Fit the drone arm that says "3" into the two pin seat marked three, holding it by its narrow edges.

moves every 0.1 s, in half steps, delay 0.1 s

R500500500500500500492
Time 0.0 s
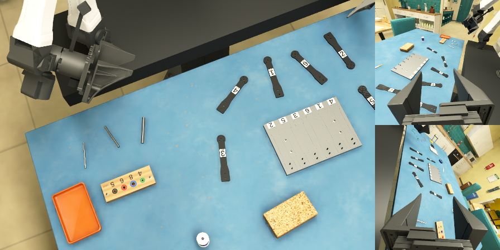C569 R453758382590536475504436423075 L570764416430533437429482568075

R510508492495496508500
R524516477484490521489
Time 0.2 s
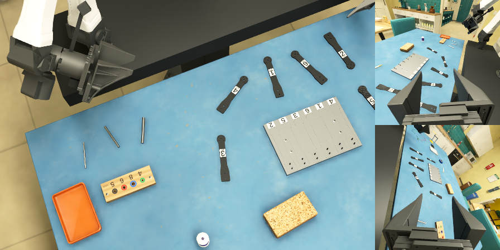C569 R454759382590537476506436424067 L570764416430533437429482569075

R541530462473484535500
R554542449468482546492
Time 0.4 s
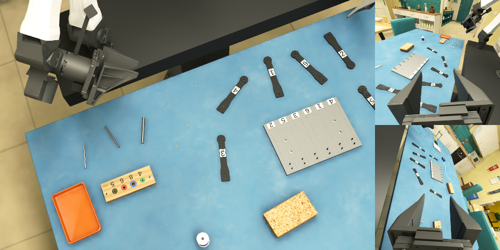C569 R458761378587544477517431430060 L570764416430533437429482569075

R562550440465482551500
R563552433464482553492
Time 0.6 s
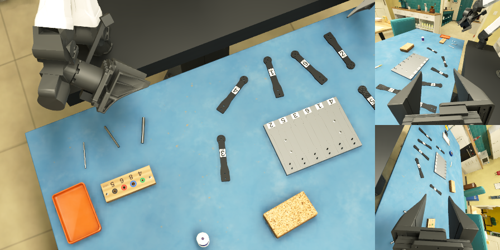C569 R464766372579556477534427440052 L570764416430533437429482568075

R563548431463482552500
R564546429459480554500
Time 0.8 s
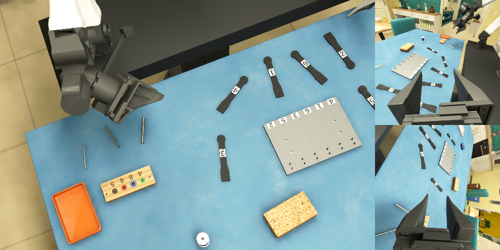C569 R470771365570567474550429451044 L570764416430533437429482568075

R563546433459478554500
R561550437460478555500
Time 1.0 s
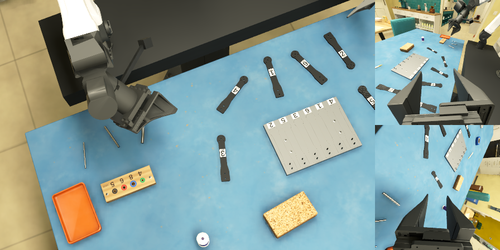C569 R477775358558575468566433465044 L570764416430533437429482569075

R560552439461478554500
R562554440461478554500
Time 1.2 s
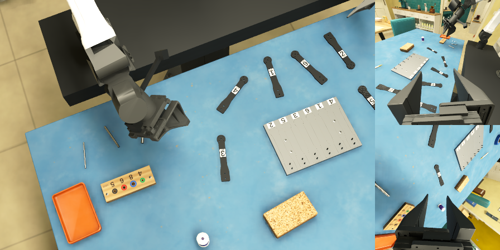C569 R482781352546580461579443478044 L570764416430533437429482569075

R562556440461478554500
R562558440462478556500
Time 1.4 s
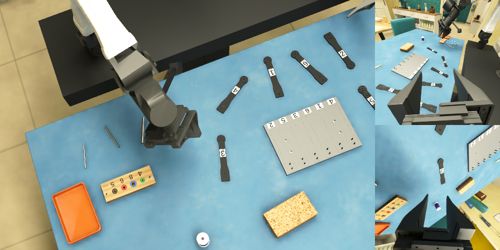C569 R488786346534581453590457491044 L570764416430533437429482569075

R557556444464480553500
R554554449466482547500
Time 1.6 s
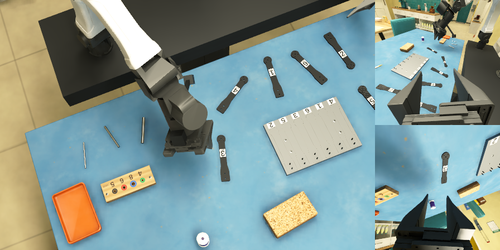C569 R493790341525581447595470499044 L570764416430533437429482569075

R543550458473484540500
R534544465477488533500
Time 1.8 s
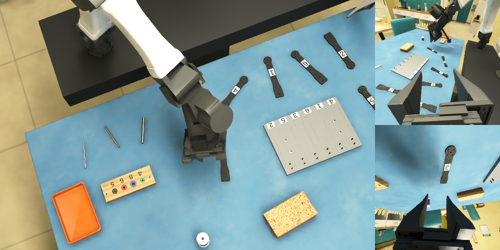C569 R498797335514577438599488508044 L570764416430533437429482568075

R525536471483492523500
R516526479
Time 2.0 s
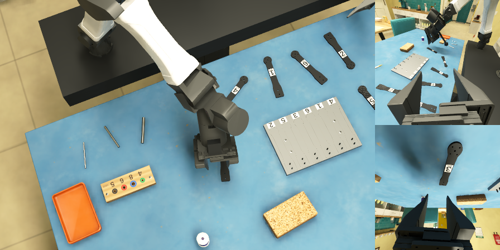C569 R500800333510575434599496511044 L570764416430533437429482569075

R509516486
hold
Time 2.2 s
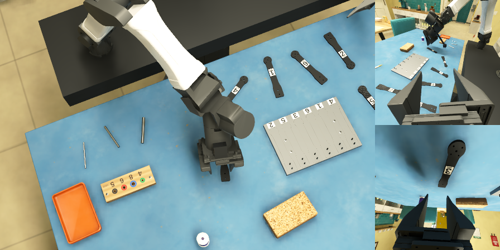C569 R501802331509574433599499512044 L570764416430533437429482568075

hold
R503502499499500502500
hold
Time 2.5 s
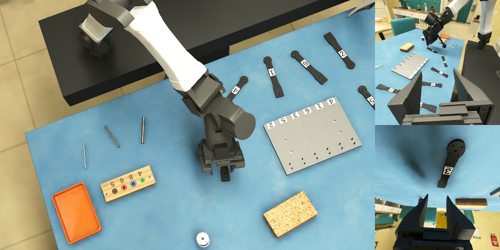C569 R502802331509574433599499512044 L570764416430533437429482569075

hold
R501504498500500500493
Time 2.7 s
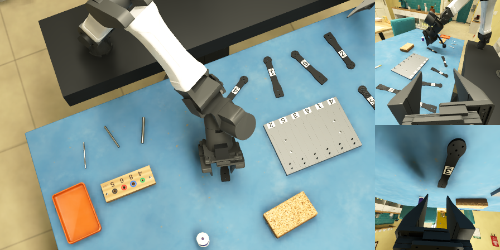C569 R502802331509574433599499512044 L570764416430533437429482569075

R506522502497504498500
R513538506493508496500
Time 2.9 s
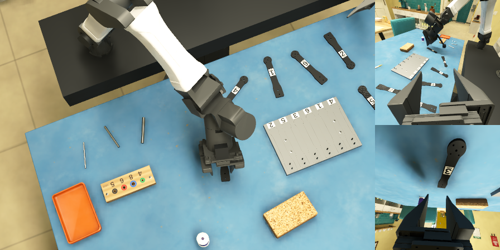C569 R502803331509573433599499512037 L570764416430533437429482568075

R508542505
R503534502
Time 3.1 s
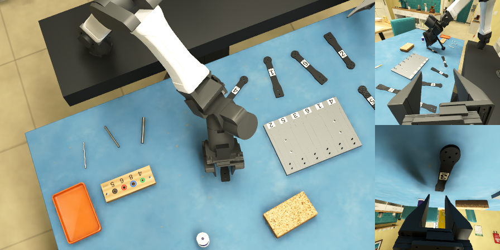C569 R503807331508572431600497509037 L570764416430533437429482569075

R499526502501502503500
R494524506502502504500
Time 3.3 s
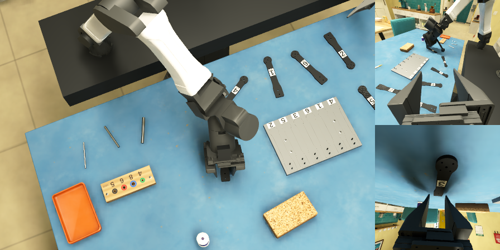C569 R504809331508572431600497508037 L570764416430533437429482568075

hold
hold
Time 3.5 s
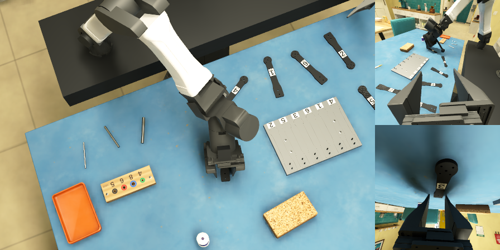C569 R503810331507572431600498508036 L570764416430533437429482569075

R496516507502500504463
hold
R495516504503500502500
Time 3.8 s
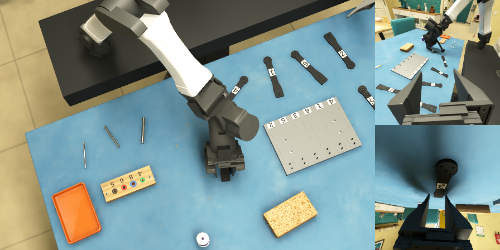C569 R504810331507571430600498508024 L570764416430533437429482569075

hold
hold
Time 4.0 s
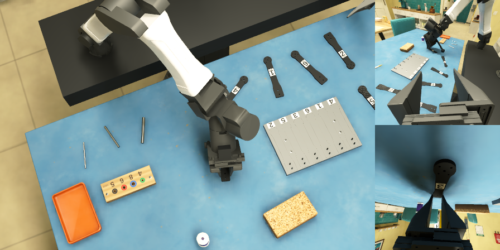C569 R504810331507571430600497508021 L570764416430533437429482569075

hold
R510482504500494500500
R528452501498490499500
R549442505498490499500
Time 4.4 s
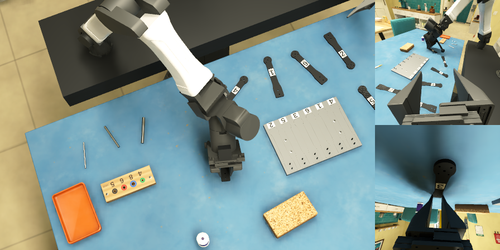C569 R505808331509571431599498510021 L570764416430533437429482568075

R572446510500488500500
R590456512499488497500
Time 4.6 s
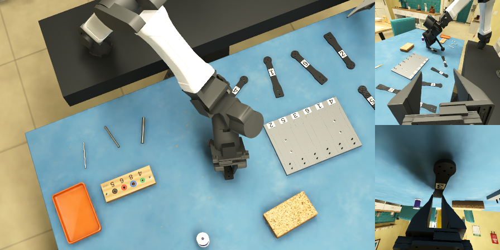C569 R509803332510572431599498513021 L570764416430533437429482569075

R595468510499488497500
R596484516502486501500
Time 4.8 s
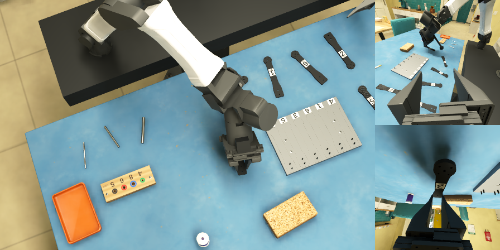C569 R519798333515571431598497517021 L570764416430533437429482569075

R597496519502486504500
R598504521502484504500
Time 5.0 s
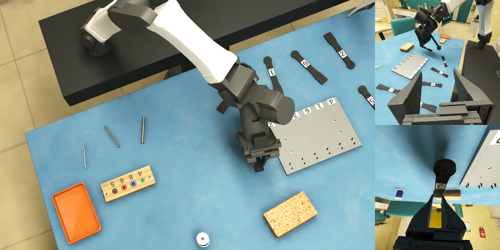C569 R529796334518571432597497522021 L570764416430533437429482568075

R597506526501482503500
R591510524502484501500
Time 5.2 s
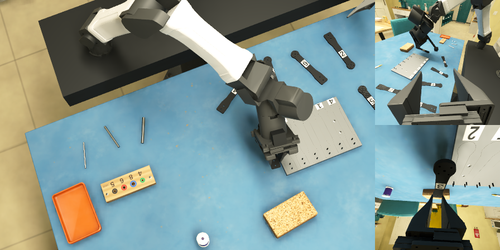C569 R538797336521572434596498527021 L570764416430533437429482569075

R580512522502488501500
R565518520501490503500
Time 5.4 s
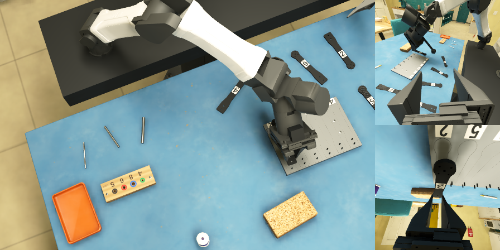C569 R547797338524572435595497532021 L570764416430533437429482569075

R552520519501492503500
R538520515
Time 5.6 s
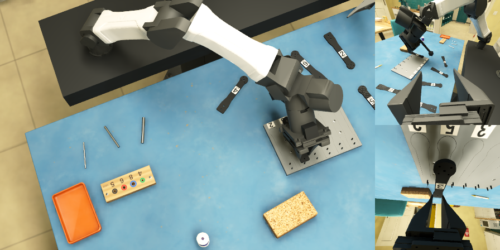C569 R553799340526572435594498535021 L570764416430533437429482569075

R525518509
R515516507500502500500
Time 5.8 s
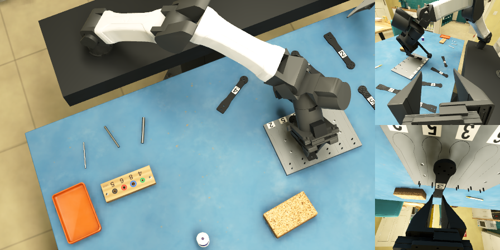C569 R557800341527572436593498536021 L570764416430533437429482569075

R508512505
hold
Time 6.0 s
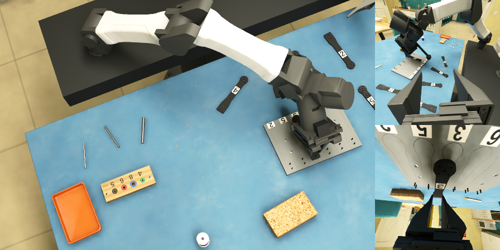C569 R558801341526572436593497535021 L570764416430533437429482569075

R502504501499500502500
hold
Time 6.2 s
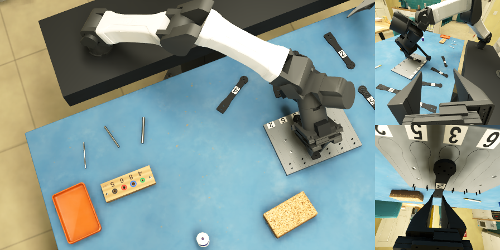C569 R558801342526572436594497535021 L570764416430533437429482569075

hold
hold
R500512500
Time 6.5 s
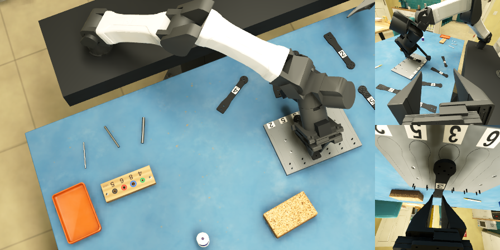C569 R558801341526572436594497535021 L570764416430533437429482569075

R502516501498498503500
R504518505
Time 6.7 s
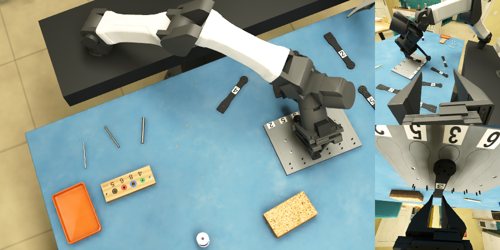C569 R559802342526572435593498536021 L570764416430533437429482569075

R502516501
R500514500
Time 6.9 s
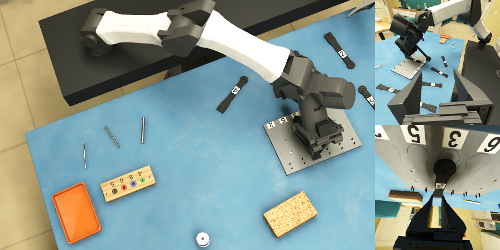C569 R559803342526572435593498536021 L570764416430533437429482569075

R500514500
R500514500
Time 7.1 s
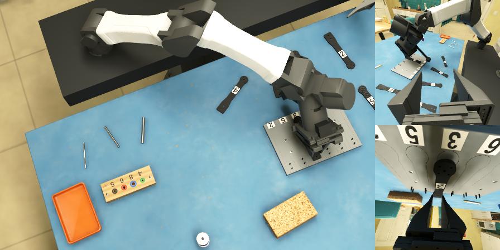C569 R559804342527572435593498536021 L570764416430533437429482568075

R501512498
R499512497501500503500
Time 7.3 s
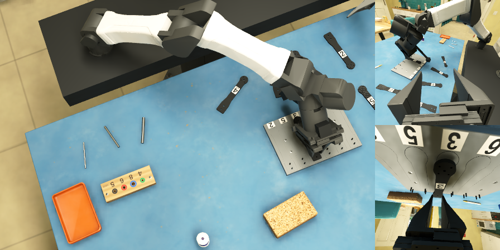C569 R559804341526571435593498536021 L570764416430533437429482569075

R500514500
hold
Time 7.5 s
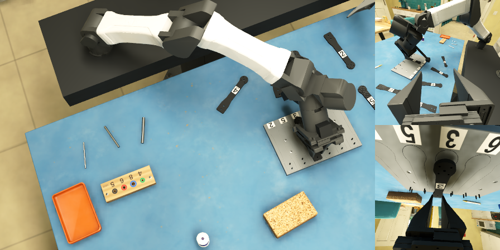C569 R559804341527571435593498536021 L570764416430533437429482569075

R499512502
hold
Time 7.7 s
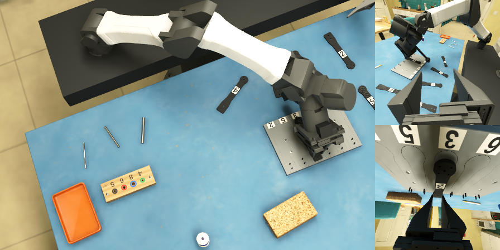C569 R559804341527571435593498536021 L570764416430533437429482569075

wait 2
R491522506504500505500
R485532509507500504500
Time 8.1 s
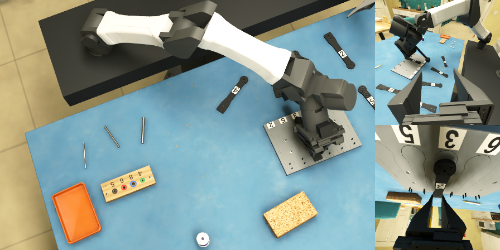C569 R559804341527572435593498536021 L570764416430533437429482569075

R482546510507500507500
R480554513507500511500
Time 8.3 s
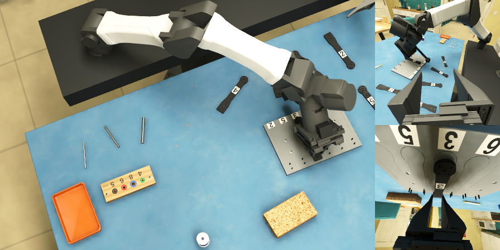C569 R559806341527572436593496536021 L570764416430533437429482569075

R477550514
R475554510508500514500
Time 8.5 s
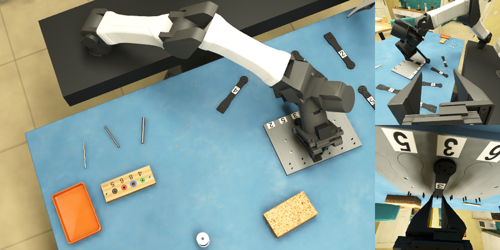C569 R559807341527572436593496535021 L570764416430533437429482568075

R472556511
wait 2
R474556515508498514517
hold
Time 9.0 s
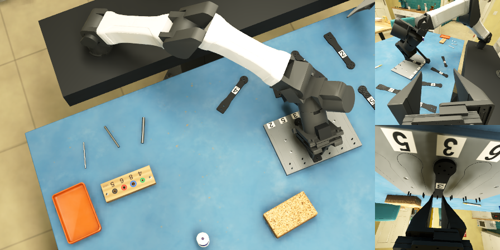C569 R560807341527572436593496536021 L570764416430533437429482569075

hold
R482556514510500511500
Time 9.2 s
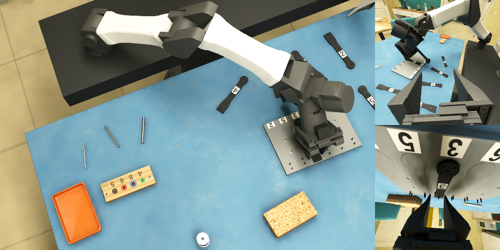C569 R559807341526572435593498536037 L570764416430533437429482569075

R483550515
R490528515507498507500
